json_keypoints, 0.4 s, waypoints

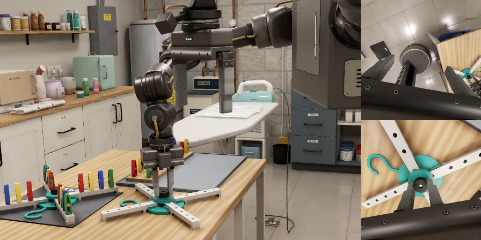R 485 -142 49, 0 0 -100, -96 -27 0, 27. L 382 312 355, 0 0 -100, 60 -80 0, 110. Base. Camera 400 1124 469, 2 -98 -17, -100 -2 -3
{"right": {"points": [484.7, -142.0, 169.5, 507.2, -135.3, 49.5, 462.2, -148.1, 49.4]}, "left": {"points": [382.3, 312.3, 474.8, 421.1, 259.9, 354.9, 343.3, 364.0, 354.7]}, "base": [0.0, 0.0, 0.000]}

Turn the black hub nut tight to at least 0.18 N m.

{"right": {"points": [485.0, -142.7, 163.3, 493.6, -148.0, 43.3, 476.8, -137.1, 43.3]}, "left": {"points": [383.6, 311.8, 474.7, 422.3, 259.5, 354.8, 344.5, 363.7, 354.7]}}
